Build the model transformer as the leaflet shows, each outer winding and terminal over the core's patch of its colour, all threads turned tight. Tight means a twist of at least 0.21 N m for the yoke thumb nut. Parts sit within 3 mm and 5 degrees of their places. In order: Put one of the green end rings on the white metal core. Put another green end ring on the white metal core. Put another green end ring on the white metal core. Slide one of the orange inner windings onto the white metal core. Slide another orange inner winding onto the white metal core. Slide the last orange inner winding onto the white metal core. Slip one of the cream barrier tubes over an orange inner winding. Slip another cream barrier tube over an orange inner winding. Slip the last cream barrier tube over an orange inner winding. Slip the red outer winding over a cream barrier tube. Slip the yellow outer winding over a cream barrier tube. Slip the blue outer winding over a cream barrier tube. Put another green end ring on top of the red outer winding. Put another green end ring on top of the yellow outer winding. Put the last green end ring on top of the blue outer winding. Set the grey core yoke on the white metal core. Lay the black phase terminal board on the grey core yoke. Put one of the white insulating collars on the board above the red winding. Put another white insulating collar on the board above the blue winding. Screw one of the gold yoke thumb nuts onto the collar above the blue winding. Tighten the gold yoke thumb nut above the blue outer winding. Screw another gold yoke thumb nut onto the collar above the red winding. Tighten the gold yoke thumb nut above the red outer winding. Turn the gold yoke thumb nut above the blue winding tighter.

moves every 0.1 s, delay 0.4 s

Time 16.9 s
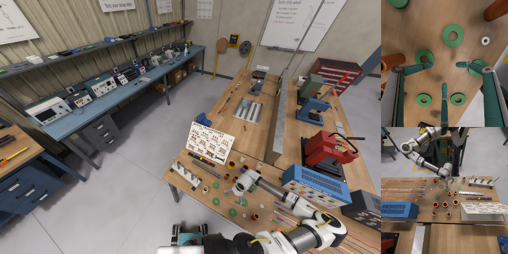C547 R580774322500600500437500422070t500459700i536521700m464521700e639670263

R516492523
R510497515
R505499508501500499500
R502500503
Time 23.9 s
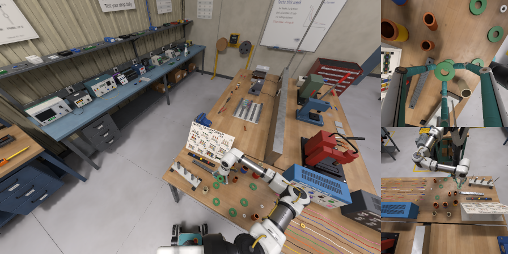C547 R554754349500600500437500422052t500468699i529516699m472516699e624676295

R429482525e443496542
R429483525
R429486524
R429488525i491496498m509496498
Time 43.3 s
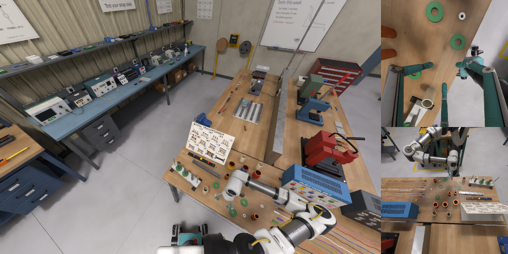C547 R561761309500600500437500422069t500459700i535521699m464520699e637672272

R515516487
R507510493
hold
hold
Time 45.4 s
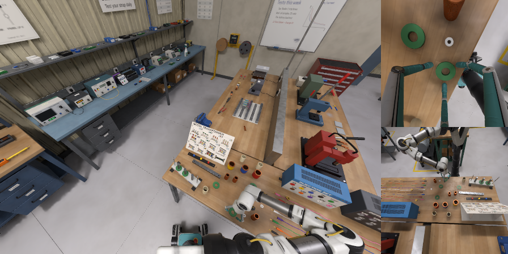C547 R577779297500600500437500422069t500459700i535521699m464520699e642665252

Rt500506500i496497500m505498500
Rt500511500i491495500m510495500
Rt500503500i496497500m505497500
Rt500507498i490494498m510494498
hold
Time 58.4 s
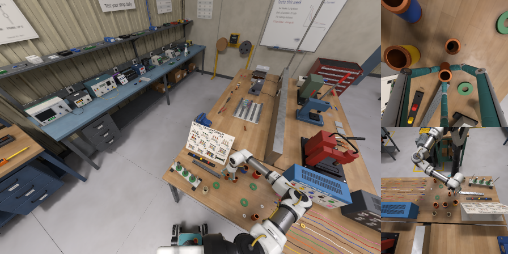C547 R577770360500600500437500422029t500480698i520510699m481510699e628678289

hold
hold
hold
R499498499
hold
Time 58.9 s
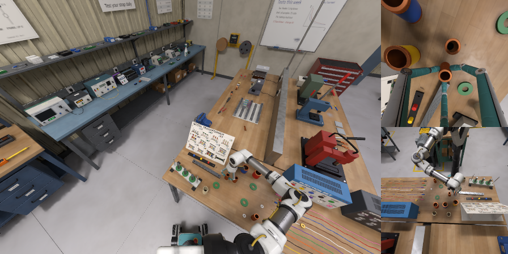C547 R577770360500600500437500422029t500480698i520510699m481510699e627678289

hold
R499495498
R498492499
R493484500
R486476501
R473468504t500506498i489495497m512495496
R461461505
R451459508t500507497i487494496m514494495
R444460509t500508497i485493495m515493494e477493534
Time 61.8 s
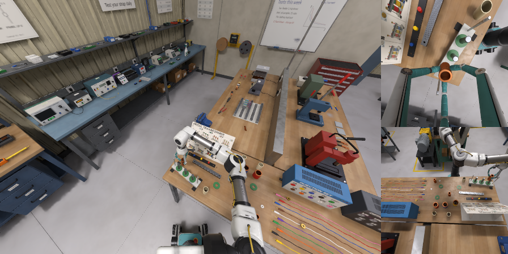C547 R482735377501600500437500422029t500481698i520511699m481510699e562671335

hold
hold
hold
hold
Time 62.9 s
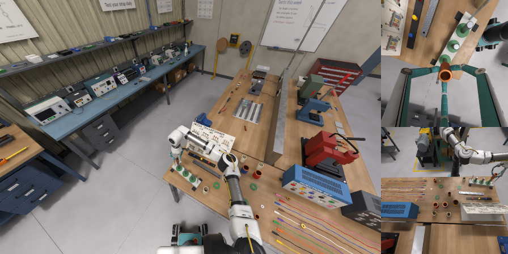C547 R474735378500600500437500422029t500481698i519511699m481510699e552670336

R499529498m517493495
R499534499
R499537499
R499535499
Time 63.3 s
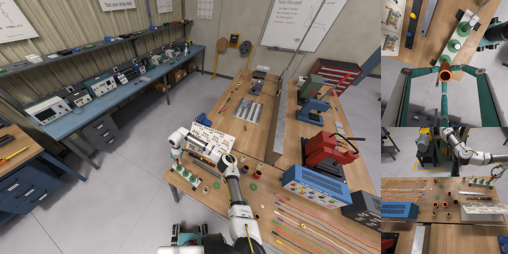C547 R473740379500600500437500422029t500481698i519511699m481510699e552672336

R499530498
R499521498
R499513498
hold
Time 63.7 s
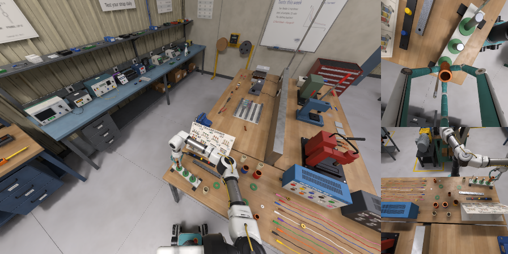C547 R473750379500600500437500422029t500481698i519511699m481511699e551677335

R499502499
hold
hold
Ri484493495m518493494
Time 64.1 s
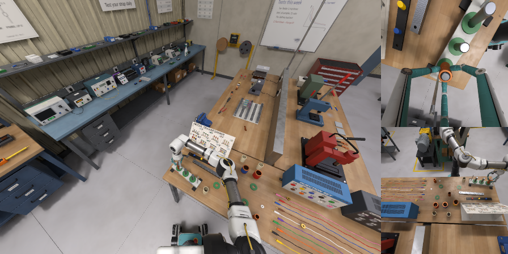C547 R473758378500600500437500422029t500481698i519511699m481511699e551681334

hold
Rt500506498i488495496m513495496
Rt500502500i496498499m504498499
Rt500499500i500501500m499500500
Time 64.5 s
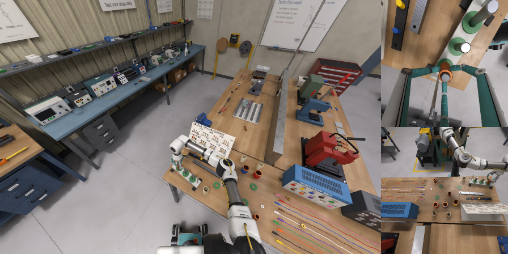C547 R473759379500600500437500422029t500481698i519511699m481511699e551682334

Rt500499500i501501500m499500500
Rt500498500i501501500m498501500
Rt500498500i501501500m498501500
Rt500497500i502501500m497502500
Rt500496500i502501500
Rt500496501
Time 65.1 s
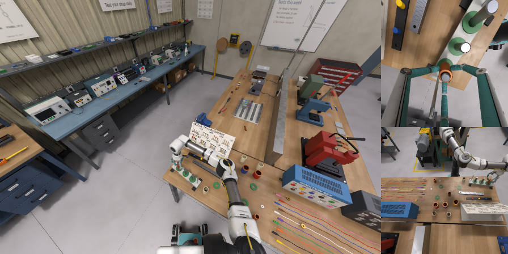C547 R473759379500600500437500422034t500479698i521512699m479512699e551682334

Rt500496501
Rt500495500i503501500m498501500
R499494498t500496500i503502500
R499486498m498501500
R502473498m499501500
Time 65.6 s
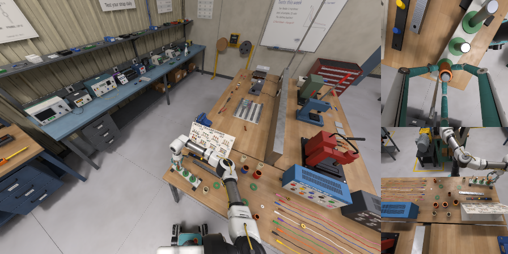C547 R473759379500600500437500422041t500474699i523514699m476514699e551682334

R507462497
R519458495
R532460493
R547472489
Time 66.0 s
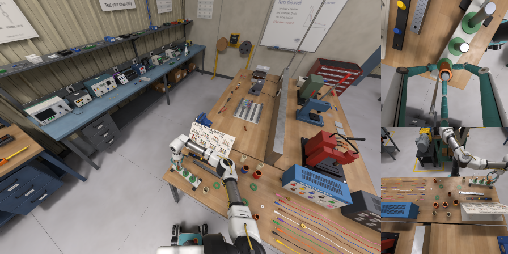C547 R473757378500600500437500422047t500470699i526515699m474515699e551681334

R559484487
R568496484
R572503483
R573506483
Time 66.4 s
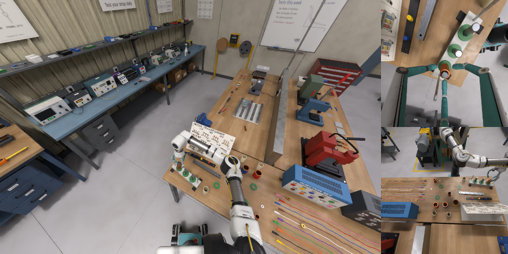C547 R480745377500600501437500422048t500470699i526515699m474515699e557676335

R574507483
R574507483
R574508483
R573508483
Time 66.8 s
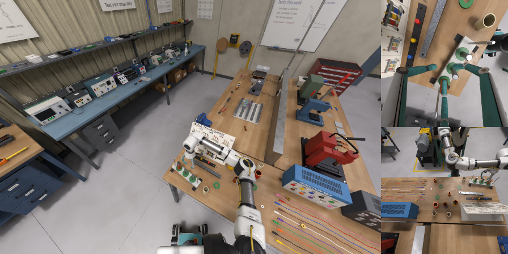C547 R503744372500600501437500422048t500470699i526515699m474515699e582676329

R573508483
R573508483
R574507483
R574507483
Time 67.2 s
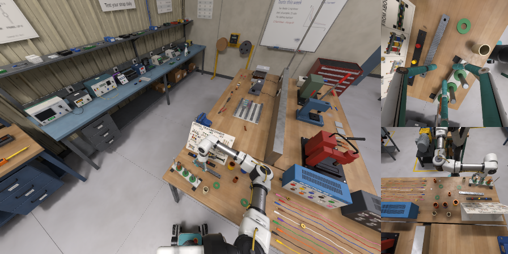C547 R524746368500600501437500422048t500470699i526515699m474515699e597676322

R574508482e544491450
R573508483e541489449
R573507483
R573508483
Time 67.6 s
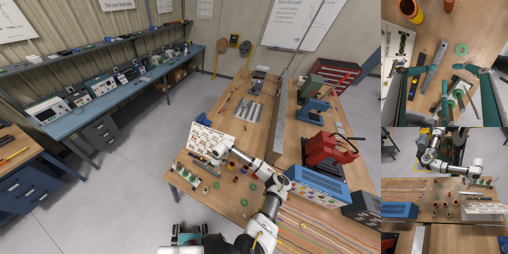C547 R550750363500600500437500422048t500470699i526515699m474515699e617675305

R571508483
R564510485
R553511488
R537511491
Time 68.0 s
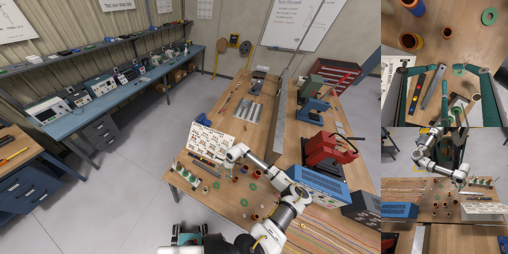C547 R570752359500600500437500422048t500470699i526515699m474515699e626673293

R523509494
R511506496
hold
hold
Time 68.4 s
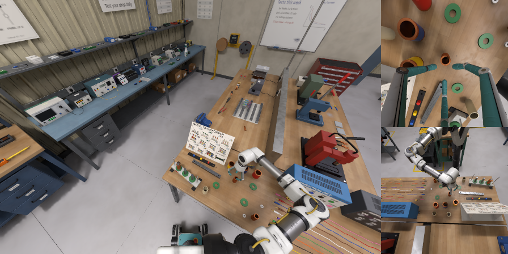C547 R589756355500600500437500422048t500470699i526515699m474515699e634671280

hold
hold
R499502499
R499507499
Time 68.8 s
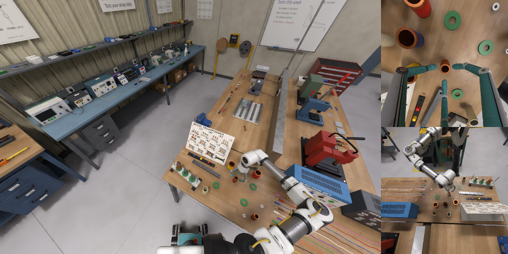C547 R594758354500600500437500422048t500470699i526515699m474515699e635670276

R499515499
R499522499
R499526499
R498526499
R498520499
R498513499
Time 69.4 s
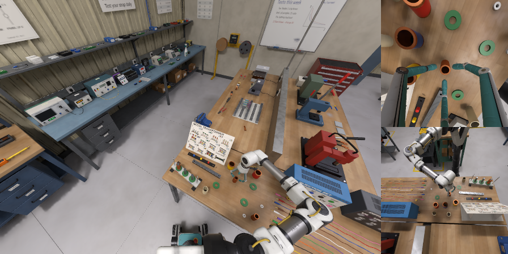C547 R594761354500600500437500422048t500470699i526515699m474515699e635671277

R499506499
hold
hold
Rt500502500i498499500m502499500
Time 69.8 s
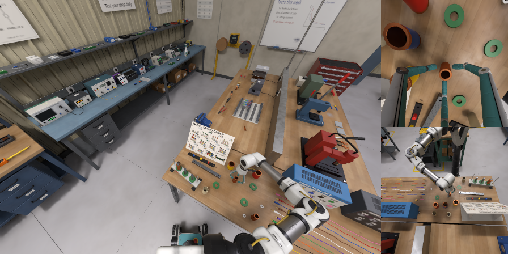C547 R594769354500600500437500422048t500470699i526515699m474515699e634674277

Rt500508500i494496500m507496500
Rt500511500i490494500m510494500
Rt500506500i495497500m504497500
Rt500501499i497498499m504497498
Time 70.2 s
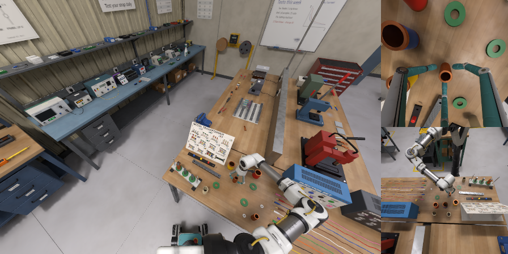C547 R594770354500600500437500422047t500470699i526515699m474515699e634674278

Rt500504498i492496497m510495496
Rt500508497i487493495m514493495
hold
Rm514494496
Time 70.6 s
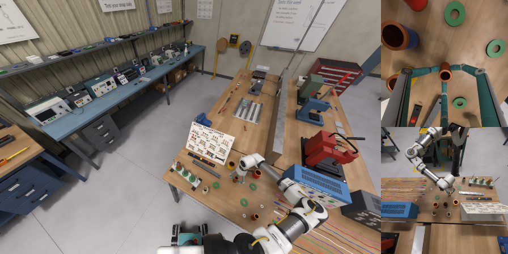C547 R594770354500600500437500422032t500479699i520511699m479511700e634674278

Ri487494496
Rm514493495
Rt500507498m515493495
Ri486493496
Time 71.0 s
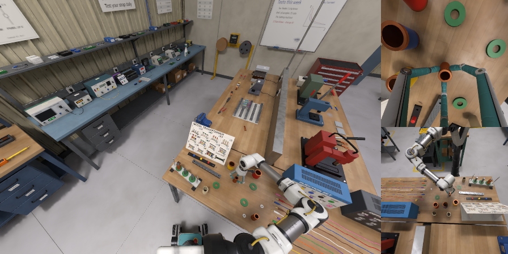C547 R594770354500600500437500422029t500480698i519510698m481510699e634674277

Ri486493495
R498496499
R497493499
R492485499
R485477500
R473467502
R461461504
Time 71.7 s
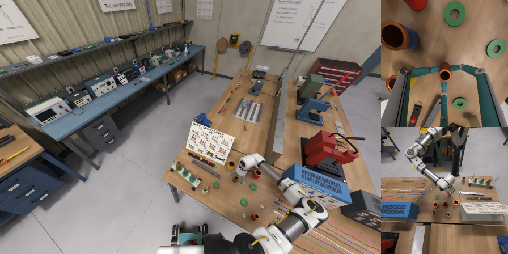C547 R594770354500600500437500422029t500480698i519510698m481509699e634674277

R450459505e489495525
R443460506e486496530
R438464506e482497535
R434469506
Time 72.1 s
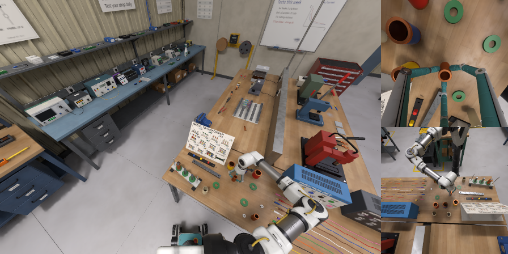C547 R589764354500600500437500422029t500480698i519510698m481509699e633673278

R431475507
R429479507
R428481507
R428483507
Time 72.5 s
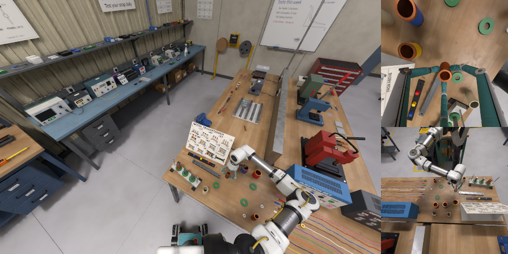C547 R569751357500600500437500422029t500480698i519510698m481509699e628672291

R428483507
R428484507
R428484507
R428484507e450498538
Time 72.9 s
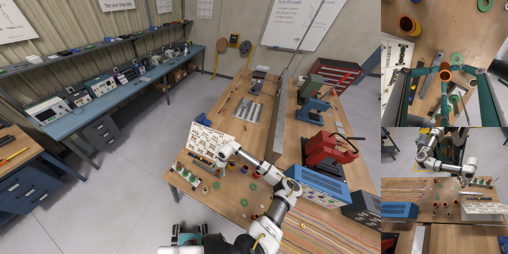C547 R550746359500600500437500422029t500480698i519510698m481509699e620673301

R428483507t500508498i486494496m516494495e448495536
R428483507e446495533
R428484507e442494531
R430485507
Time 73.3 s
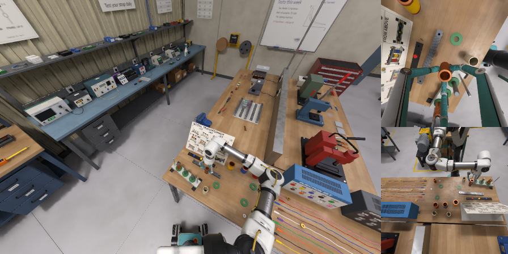C547 R528741361500600500437500422029t500480698i519510698m481509699e606674315

R436488506
R446491504
R460495503
R474498501
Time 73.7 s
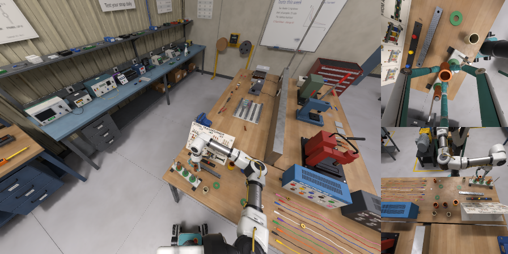C547 R504736365500600500437500422029t500481698i519510699m481510699e584672329

R486500500
hold
hold
hold
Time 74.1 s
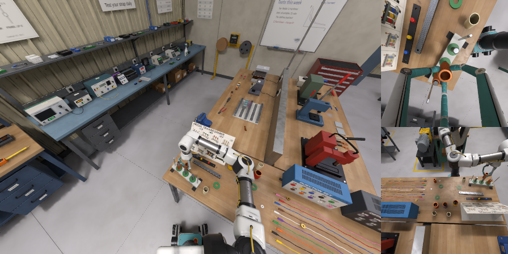C547 R491735366501600500437500422029t500481698i519510699m481510699e574671333

hold
R499498499
hold
R499500499t500507498i485494495
R498502499
R498507498
R497510498
R498515498
